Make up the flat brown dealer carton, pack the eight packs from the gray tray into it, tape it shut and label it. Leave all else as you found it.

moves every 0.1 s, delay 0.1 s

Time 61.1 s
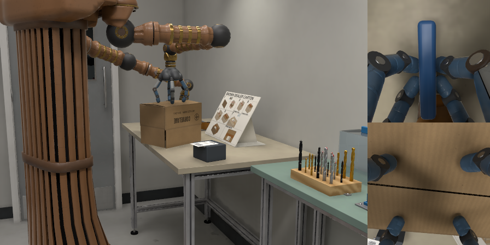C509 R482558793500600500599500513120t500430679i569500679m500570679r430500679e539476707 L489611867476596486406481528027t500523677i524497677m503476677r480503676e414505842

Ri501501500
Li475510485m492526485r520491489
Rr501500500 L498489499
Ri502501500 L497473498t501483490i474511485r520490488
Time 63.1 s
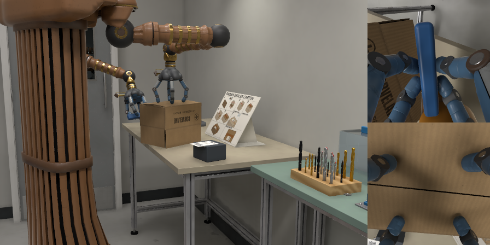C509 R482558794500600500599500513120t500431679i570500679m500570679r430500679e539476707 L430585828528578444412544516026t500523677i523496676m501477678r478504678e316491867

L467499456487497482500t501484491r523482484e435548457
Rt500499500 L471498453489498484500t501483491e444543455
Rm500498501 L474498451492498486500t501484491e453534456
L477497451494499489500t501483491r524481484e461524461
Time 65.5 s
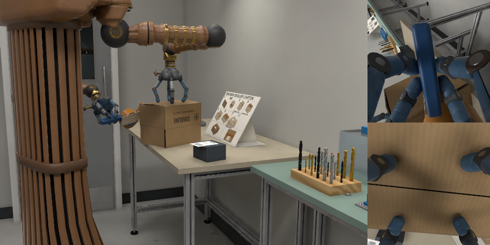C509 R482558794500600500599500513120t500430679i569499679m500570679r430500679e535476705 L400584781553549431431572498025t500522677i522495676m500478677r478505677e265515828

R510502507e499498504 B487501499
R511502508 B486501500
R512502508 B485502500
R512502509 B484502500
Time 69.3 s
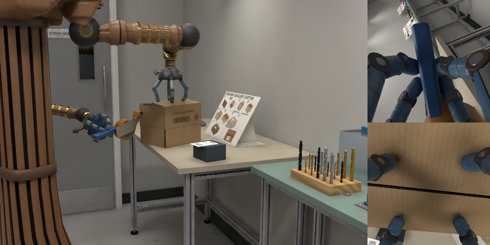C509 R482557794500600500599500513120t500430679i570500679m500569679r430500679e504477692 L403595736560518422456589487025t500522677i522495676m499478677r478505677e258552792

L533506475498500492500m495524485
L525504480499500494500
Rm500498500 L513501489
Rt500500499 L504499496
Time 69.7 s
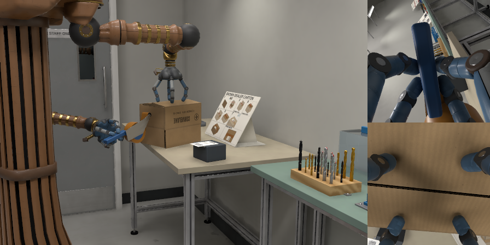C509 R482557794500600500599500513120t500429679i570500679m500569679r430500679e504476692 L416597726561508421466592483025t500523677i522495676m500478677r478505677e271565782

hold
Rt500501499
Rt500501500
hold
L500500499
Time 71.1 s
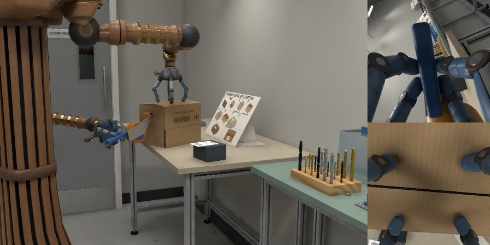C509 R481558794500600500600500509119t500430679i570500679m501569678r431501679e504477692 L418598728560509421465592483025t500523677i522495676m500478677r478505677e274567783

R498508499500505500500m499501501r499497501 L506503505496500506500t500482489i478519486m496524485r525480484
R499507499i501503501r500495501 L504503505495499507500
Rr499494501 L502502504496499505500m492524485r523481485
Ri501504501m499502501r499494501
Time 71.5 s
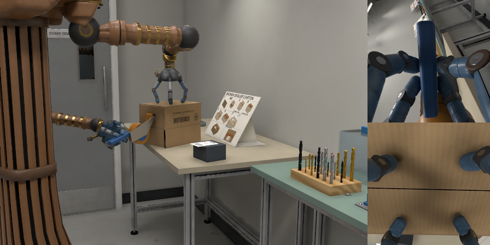C509 R481559794500600500600500503118t500431679i569498678m501569679r430504678e503478693 L420600730558509419456587478026t500523678i524498677m503478677r479504676e279567785

Rt500499500i501504501r500494501
R500508498i501505501m499502500 Lm488524485
Ri502504501r500494501
Ri502505501 L502496502
Rm499502500 L502491502
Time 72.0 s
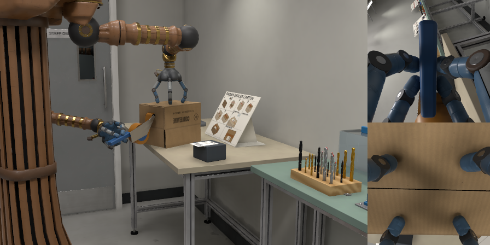C509 R481559794501600500600499503119t500431679i569499679m500570679r430501679e503478693 L420600730558509419455586477026t500523678i524498677m504478677r480503676e279567785

Rr500494501 L502487503
Rm500501500 L502486503t501481489m486524485r521483486
Ri502505501m500499500 L502486503501499499500
Rr499493501 L502487503
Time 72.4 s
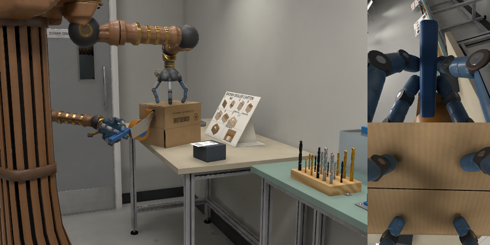C509 R481559794501600500600499504120t500431679i569499679m499571679r430501679e503478693 L421595731558509419455586477026t500523678i524499677m505478677r480503676e279566786

L502489502500500499500
Ri502506501 L502494502t501481488m484524485
Lt501481488
Rm501500500 Lt501481488
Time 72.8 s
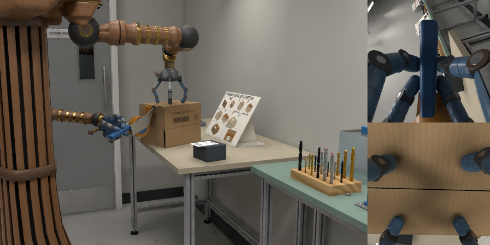C509 R481559794500600500600500504120t500431679i570500679m499570679r430500679e503478693 L422592731558509419456587478026t500524678i524499677m505478677r480503676e278566787

Lt501480489i475516485m483523485
L498489499t501480489
L493471494499501500500t502480489e494491512
L491458491497502502500t502480488m483523485e493487517
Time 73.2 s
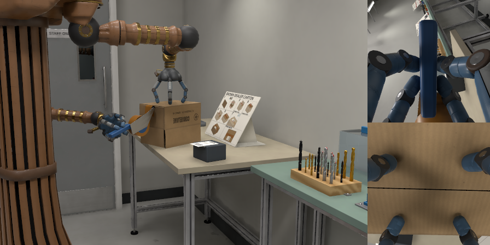C509 R481559794500600500600500504120t500431679i570500679m500570679r430500679e503478693 L421588730558508419456587478026t500523678i524498677m503478677r480503676e278565788

L491455490494502504500t502481488e495487516
Ri500504501 L493456492491501507500t502481489
L495457495489500509500t502481489m488523486r524480485
L498457497488500511500t501481489m490523486
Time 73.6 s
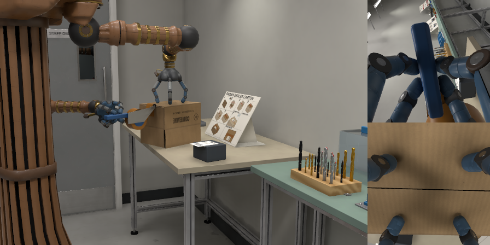C509 R481559794500600500600500504120t500431679i570500679m500570679r430500679e504478693 L417569727556505417447579469025t500523677i522495676m498478677r477506677e275559795

L501458500487500511500t501481489
Rr499495501 L503459502486500511500t501481489e507490515
L505461504487500511500t501481489m492523486
L507462507487500512500t501481489
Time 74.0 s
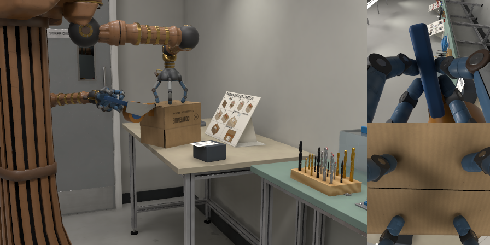C509 R481559794500600500600500504120t500431679i570500679m500570679r430500679e504478693 L418551728555499417433559455025t500522677i521494676m497478677r477507677e276554803

L509463509486500512500
L511464511486500511500e512491514
L513467513487499511500
L515469514487499511500
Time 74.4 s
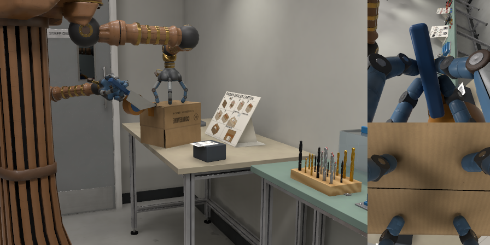C509 R481559794500600500600499503120t500431679i570500679m500570679r430500679e504478693 L422535732556493417424534445025t500522677i521494676m498478677r477506677e281548811

L516471515487500511500t501481489m493523486
L516473516487500511500
Rr500495502 L517476516488499511500e513498506
L516478516488499510500e512503502
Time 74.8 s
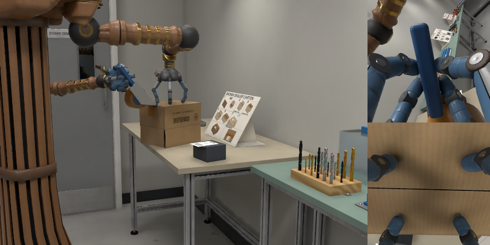C509 R481559794500600500600500503120t500431679i570500679m500570679r430500679e504478693 L429522740558487419419507441025t500522677i521495676m498478677r477506677e287543817

Ri500504500 L516480516488499510500e512508498
L516482516489499510500e513507498
Ri499504500r499496501 L517483516490499509500e513507498
L513487512492499507500e511508496
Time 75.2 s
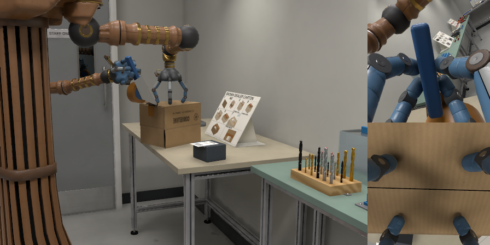C509 R481559794501600499600500503120t500431679i571500679m500570679r431500679e503478693 L437514747560483422420483442025t500522677i522495676m498478677r477506677e292543818

Rr499496500 L506494505i478520486m494523486r525480484e505506496
Ri499503501 Le501503498
hold
hold
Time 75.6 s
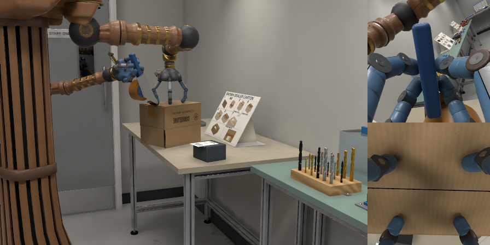C509 R481559794501600500600499503120t500431679i570500678m500570679r430500679e503478693 L439512750562482423422476442025t500522677i522495677m500477677r478505677e295545817

hold
Rr500496501
L500499498
Rm499500500
Ri498503501
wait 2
L501500499499499502500
L501500500498499504500
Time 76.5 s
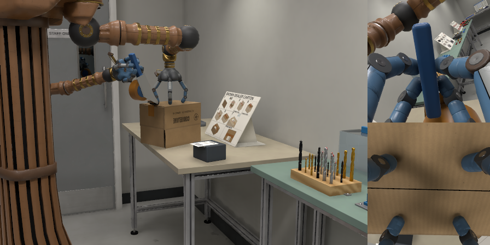C509 R481559794501600500600499503120t500431679i570500679m500570679r430500679e504478693 L439512750562482423422477442025t500522677i522495677m500477677r478505677e295545817

L499501499497500506500
Ri498503501 L498504497495500508500t500482489i478519486m492524485
L496506495492500509500e494502497
L495507494491501510500m488525484r523483485e495508492
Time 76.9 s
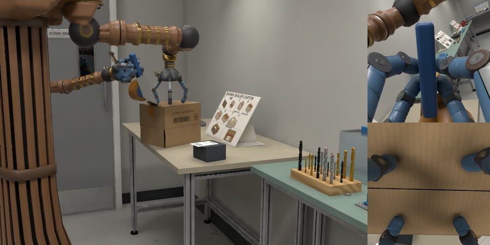C509 R481559794500600500600500503120t500431679i570500679m500570679r430500679e504478693 L439513749564484425425467443026t500522677i523496677m503477677r479502676e293543819

Rr501496501 L497504496494501507500e498506494
L500500499499500502500t501483490m482526484r520486487
L505493504503499497500
L509487508505499494500t501483490i474516484m480527483
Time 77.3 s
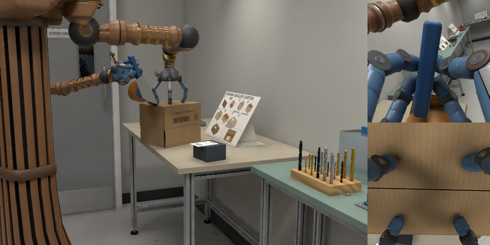C509 R481559794500600500600499503120t500431679i570500679m500570679r430500679e504478693 L438514748565483426428456447026t500521676i526498678m508476677r482499675e291545817

L511483509506499493500t501483490m481527483r519486487
L511484510506498494500t501483490
L509492509t501483490m483526483
L508501507t501483490
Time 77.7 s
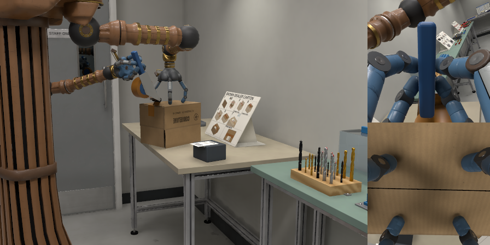C509 R481559794500600500600500503120t500431679i570500679m500570679r430500679e504478693 L442508753565483425425467442026t500521677i524496677m504476678r479501676e296544819

R501505497 L505507504498501502500t502483490e505502500
R503503496501501501500i498502501 L501510500496501504500t502483490r522484486e500501500
R509499495502501503500 L496512495495501506500t502483490m483526483
R516496494504501504500 L493512492494501507500t502483490
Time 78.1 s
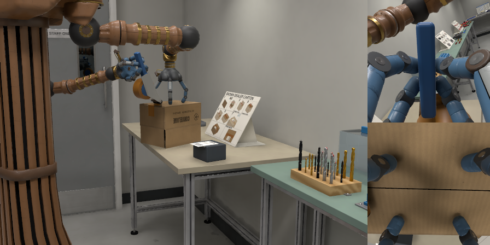C509 R482559794500600500600500503120t500431679i569501679m500570679r430498679e504478692 L445511755564483425426464444026t500521677i524496677m503476677r479502676e298544819

R527494493507501506500i500499499r500500501e509506475 L496509494t502483490
R536494492509501509500i501498499r500503500 Lt502482490r520485487
R544498493511501512500r500504499 Lt502482490
R549502494512500513500 Lt502482490r519486488
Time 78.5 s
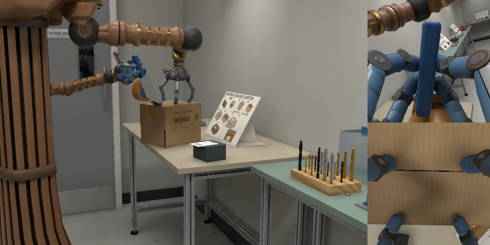C509 R492557792491599509600509503120t500431679i568501679m500570679r431497680e508481681 L442514753564482426427457447026t500522677i525499677m507476677r481500676e296546817

R550506495513500513500e503527476 Lt502482490i474516484m479526483
R548508498512501512500e499527486 Lt502482490r518486488
R542510502510501510500e496524500 Lt502482489i473515483
R534513505508500507500 Lt503482489
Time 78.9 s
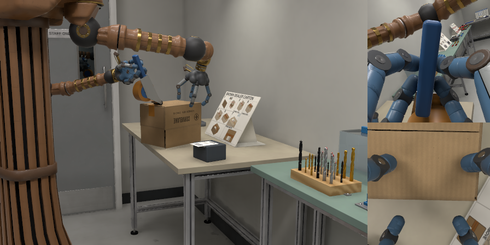C509 R513559791472592526596528506120t500431679i569500679m499570679r431500679e509493670 L443514753564483426427458447026t500522677i525499678m507476677r481500676e296546817

R526515507506500504500 L498501500499500502500t503482490r518486489
R518516508503501502500 Lt503482490r517486489
R509516507 Lt503482490
R502513504501500499500 Lt503482490
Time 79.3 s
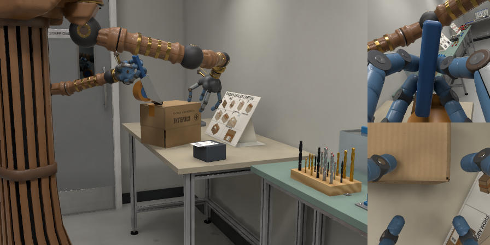C509 R526565794463586534593536509120t500431679i569500679m499570679r431500679e507500675 L443514753564483426427457447026t500522677i525499677m507476677r481500676e296545817

R499509501 Lt503482489
Rt500504500 Lt503482490
R498507500499500497500t500506500 L500501500t503482490r516486490
R498506500 Lt503482490
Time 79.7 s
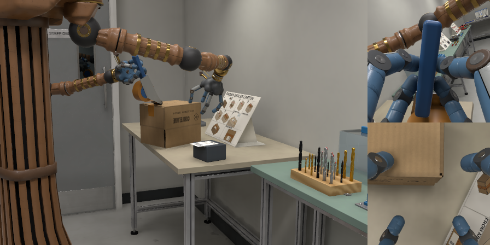C509 R527567795461585536592538509124t500426679i569500679m499570679r431500679e506502677 L443514753564483425427458447026t500522677i525499678m507476677r481500676e295545817

Rt500508500 Lt503482489i472515482
Lt503482489
R497505499t500509500 Lt503482490r516487490
R496506498t500510500 Lt503483490 B502500500
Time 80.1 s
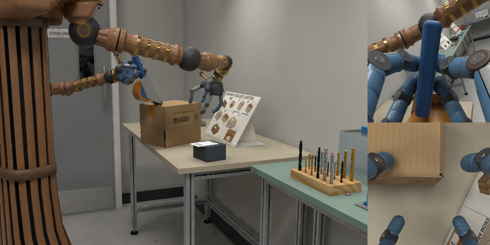C509 R527567795461585535592539509124t500426679i569500679m499570679r431500679e505502678 L443514753564483425427458447026t500522677i525499677m507476677r481500676e296545817

R496506497t500510500 Lt503483490 B504500500
R495506497 Lt503483490 B505500500
R495506496t500510500 Lt503483490 B505500500
R494506495t500510500 Lt503482490 B507500500
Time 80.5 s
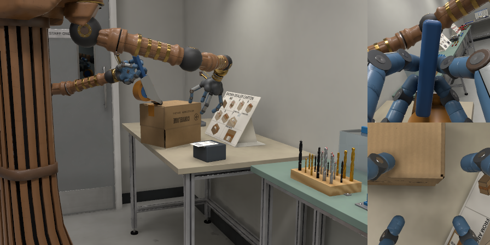C509 R526567795461585535592539509122t500428679i569500679m499570679r431500679e507502677 L443514754564483425427457447026t500523677i525499677m507477677r481501676e296545818

R493507494t500510500 Lt503482490m479525484 B509500500
R493507494t500510500e502501489 Lt503482490 B510500500
R493507493e503500488 Lt500482490i474500485m493524485r521498486 B510500500
R492507492e503501486 B511500500
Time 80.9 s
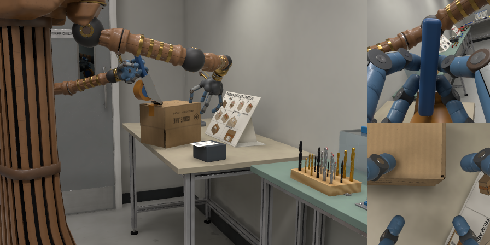C509 R526567795461585535592539509121t500429679i569500679m499570679r431500679e510503676 L445513756564482425426457448026t500525678i525501677m506480676r481504676e299545821

R491507492t500510500 B512500500
R490508491 B513500500
R489507490 Li476504486m490521487r518494488 B514500500
R488507489t500511500 B515500500
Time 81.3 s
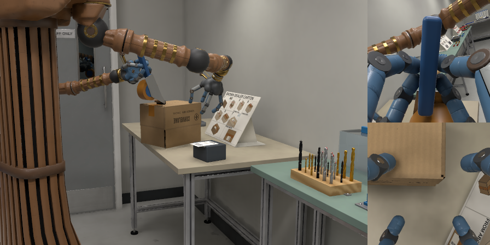C509 R526567795460585535592539509121t500429679i569500679m499570679r431500679e514504674 L450514760564482425427457447024t500524678i523497677m509481675r483506675e303546825

R488507489 B515500500
R488507489t500512500 Li476506487m489521487r518494489 B516500500
R488508488e501501485 B516500500
R487508488e501500484 B516500500
